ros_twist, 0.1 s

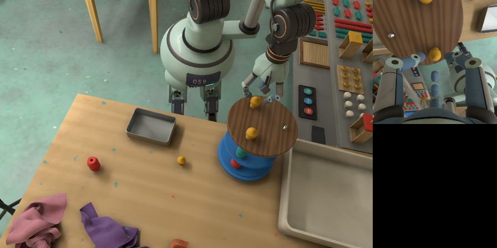R 353 97 318, 1 0 -100, -85 -52 0, 46, tips 0 -31 146, 27 15 147, -27 15 146. Base. Camera 828 -226 962, -51 12 -85, 13 99 6

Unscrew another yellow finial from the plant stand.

twist: {linear: {x: -0.001, y: 0.000, z: -0.105}, angular: {x: 0.00, y: 0.04, z: 0.00}}
gripper: {position: 0.046}
thumb: {thumb_x: 0.000, thumb_y: 0.000, thumb_z: 0.000}
index: {index_x: 0.000, index_y: 0.000, index_z: 0.000}
middle: {middle_x: 0.000, middle_y: 0.000, middle_z: 0.000}
cmd_vel: {linear: {x: 0.000, y: 0.000}, angular: {z: 0.00}}
